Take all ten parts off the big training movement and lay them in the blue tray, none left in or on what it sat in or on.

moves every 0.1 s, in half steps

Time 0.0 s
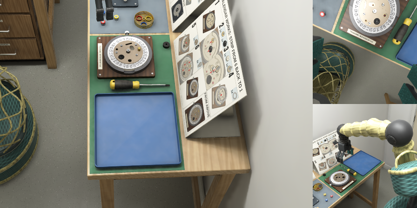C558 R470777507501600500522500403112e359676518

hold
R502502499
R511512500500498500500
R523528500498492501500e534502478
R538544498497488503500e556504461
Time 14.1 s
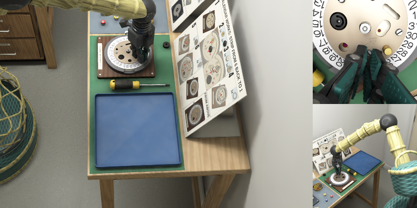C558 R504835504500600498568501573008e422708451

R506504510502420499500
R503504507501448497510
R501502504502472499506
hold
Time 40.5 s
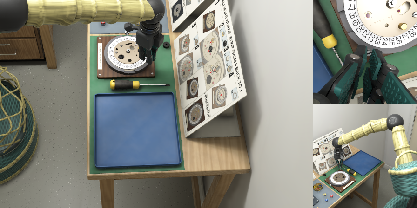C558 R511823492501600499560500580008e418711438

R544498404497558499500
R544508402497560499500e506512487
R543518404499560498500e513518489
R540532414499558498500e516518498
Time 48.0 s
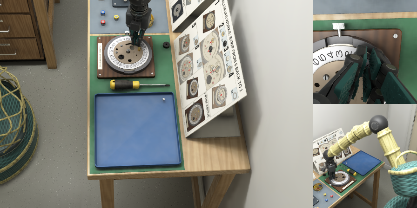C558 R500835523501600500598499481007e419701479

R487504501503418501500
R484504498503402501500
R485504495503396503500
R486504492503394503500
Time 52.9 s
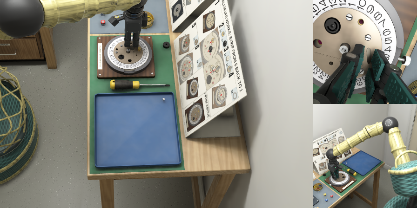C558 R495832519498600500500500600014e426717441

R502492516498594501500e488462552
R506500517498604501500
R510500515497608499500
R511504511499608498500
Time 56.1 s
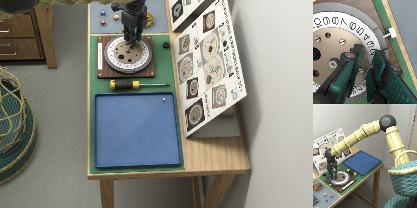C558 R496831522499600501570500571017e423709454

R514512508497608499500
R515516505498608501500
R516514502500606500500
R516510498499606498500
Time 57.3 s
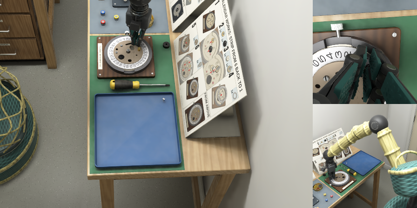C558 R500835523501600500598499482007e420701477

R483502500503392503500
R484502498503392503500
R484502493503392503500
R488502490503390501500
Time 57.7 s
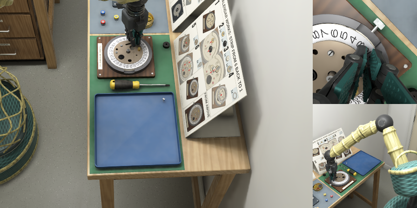C558 R497835523500600500581500559007e423707459

R489502489503390501500
R493502488503390503500
R495502487501394504500
R498502490501416502500
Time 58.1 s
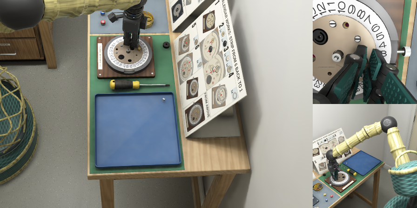C558 R495835519498600500514500599007e426717443

R500502494502442499510
R501502497502468499506
R500498500501490502500
R500486504501514502500
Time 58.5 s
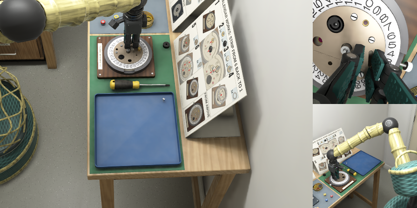C558 R495835518498600500487500599014e427720439

R500474506500536500503e489482511
R500478511499566498500e486470531
R502492516498594501500
R506498517498606501500
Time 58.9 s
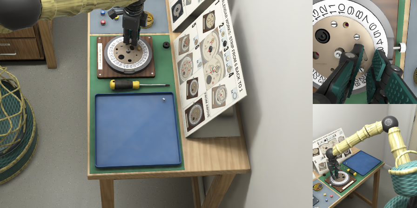C558 R495831521498600501535500594017e425714446

R510502515499608498500
R511506511499606498500
R514512508500608500500
R516514507500608500500
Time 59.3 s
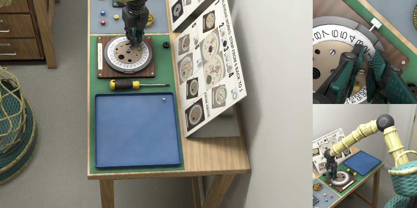C558 R497832523499600501589500546017e422705463

R516514502498608501500
R515508499497606499500
R514504497497598499483
R507504497500560500500
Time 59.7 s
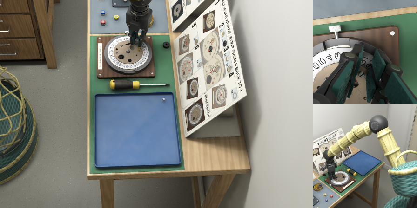C558 R501835523500600501591500458015e419700482

R502502499500510500500
R492502501500456500500
R486502503500416500500
R484502502502398499500
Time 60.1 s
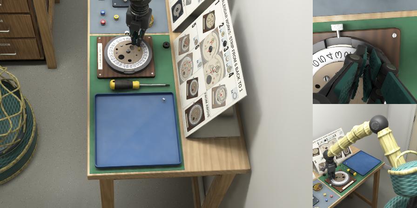C558 R500835524500600501598500481007e420702477

R482502498503392501500
R483502496503390501500
R484502493501392504500
R488502490501392504500
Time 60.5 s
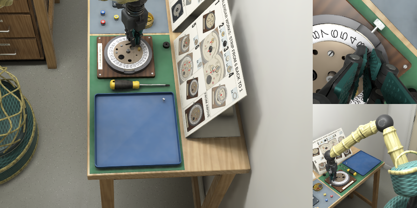C558 R497835523500600500581500559007e423707459

R491502488503392503500
R494502485503392501500
R497502486503394501500
R500502489503416501500
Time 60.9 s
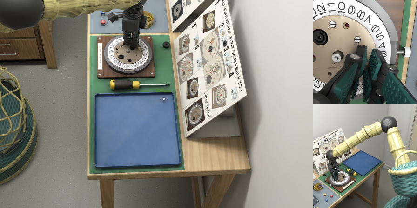C558 R495835519499600500513500599007e426717443

R502502493501442502510e511534462
R501502497500468500506
R503498501502492499500
R500486504500514500500
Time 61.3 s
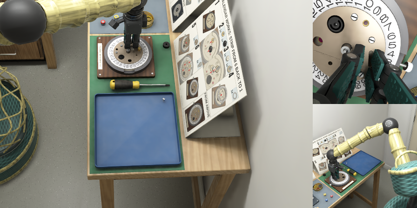C558 R495835518499600500487500599014e427721438

R498474507500536500503
R501478513500566500500
R503492514500594500500
R506500517498606501500
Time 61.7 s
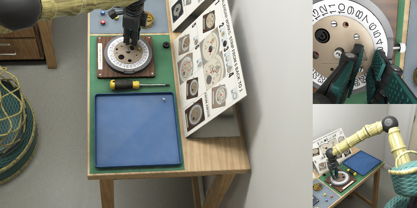C558 R495831521499600501535500594017e424714445

R510502515498608501500
R511504513499608498500
R512512508499608498500e490468575
R515514505498608501500
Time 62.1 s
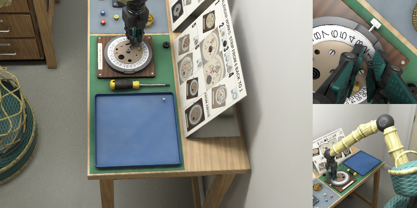C558 R497832523499600502589500546017e422705462

R516514502498608501500
R515510501499608498500
R514504497499600498483
R509502495500558500500
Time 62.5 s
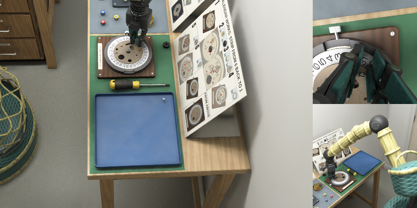C558 R501835523501600502591500458017e419701480

R501502497500510500500
R492502501500456500500
R484502504500414500500
R484502502500396500500
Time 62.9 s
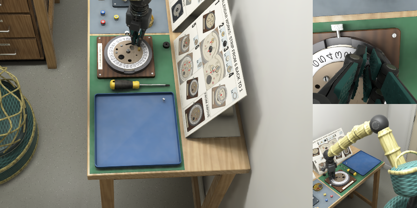C558 R500835524501600501598500482008e420702475

R482502498501392502500
R483502496503392501500
R486500492503392503500
R488500490501390504500
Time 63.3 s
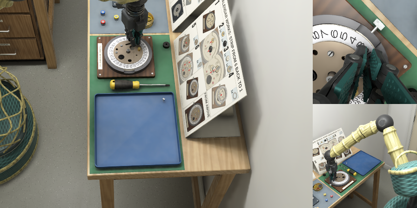C558 R497835523500600501587500550008e424708458

R491502488501392502500
R494502485503392501500
R497502486503394501500
R499502487503414501500
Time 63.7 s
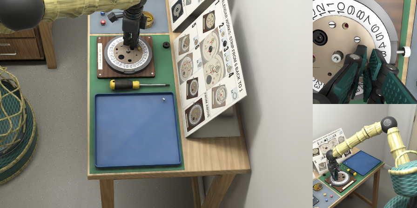C558 R495835520499600500523500597008e427717443

R502500493500440500510
R501500497500468500506
hold
R500498500
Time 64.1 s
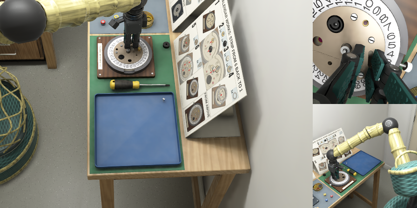C558 R495835518499600499487500599014e428721438

hold
hold
hold
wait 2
R500486504500516500500
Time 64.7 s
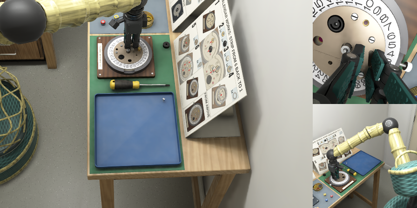C558 R495834518498600500486500599014e428721438

R500474506500538500503e489480511
R500480511500568500500e488470530
R501496515498594501500e486460553
R506500517497606499500e485456568
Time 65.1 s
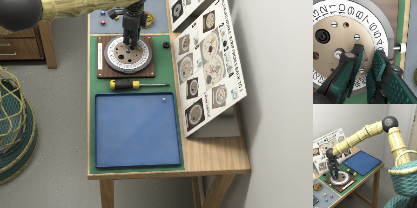C558 R495831520498600501535500594017e425714445

R510500515497608499500e485456572
R511504513500608500500
R514512509500608500500
R515516505497608499500
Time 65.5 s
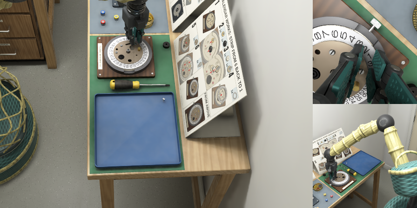C558 R498833523499600502593500537017e422706462

R516514502497608499500
R515508499499608498500
R514504497499600498483
R507502497500558500500
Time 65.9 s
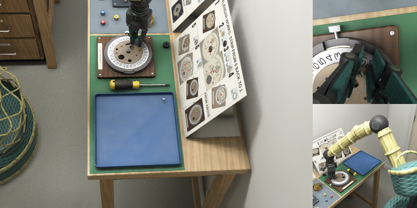C558 R501835523501600501591500457011e419701480

R502502499500510500500
R492500501500456500500
R486500503500414500500
R484500502501398502500
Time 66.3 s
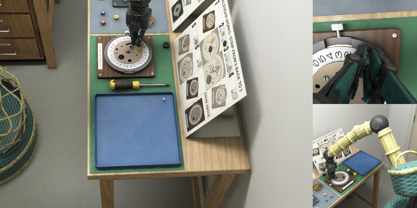C558 R501835523501600501596500473008e420702475

R483500500503394501500
R483500496503394501500
R484500493503394501500
R488500490503394501500
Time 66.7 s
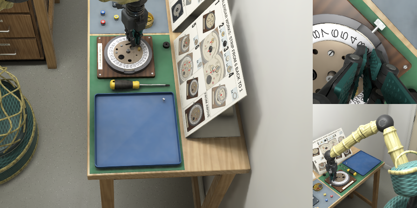C558 R497835523500600501580500560008e423708457

R491500488501394504500
R493500488501394502500
R497500486503398501500
R500500489503420501500
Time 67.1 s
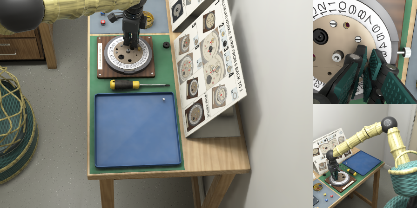C558 R495835519499600500512500599008e427718442

R502500493500444500510
R501500497500470500506
R499496503500494500500
R500486504500518500500e494492502
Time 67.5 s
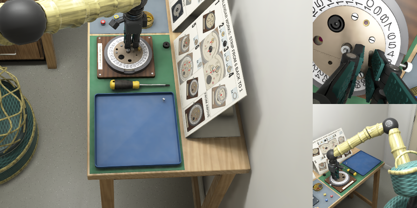C558 R495834518499600500486500599014e427721438

R500476506500538500503
R501480513500568500500
R502492516498594501500
R506498517498606501500
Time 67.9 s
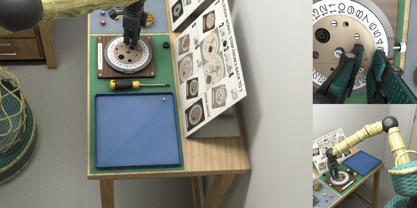C558 R495831521498600500535500594017e425714445

R508502514500608500500
R511506511499608498500
R514512508497608499500e492468578
R516516507498608501500
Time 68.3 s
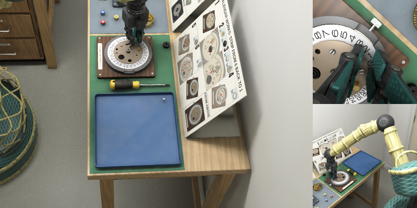C558 R498833523499600501593500537017e422706462

R516514502500608500500
R516508498499608498500
R514502497497600499483
R507502497498558501500
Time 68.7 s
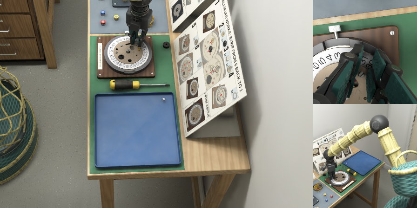C558 R501835523500600501591500458015e420701479

R502502499500510500500
R492500501502456499500
R486500503500414500500
R484500502500398500500
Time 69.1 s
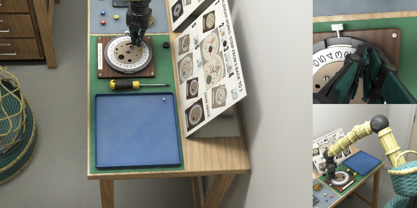C558 R501835523500600501596500472008e421702474

R482500498503394501500
R483500496503392501500
R484500493503392501500
R488500490501394502500
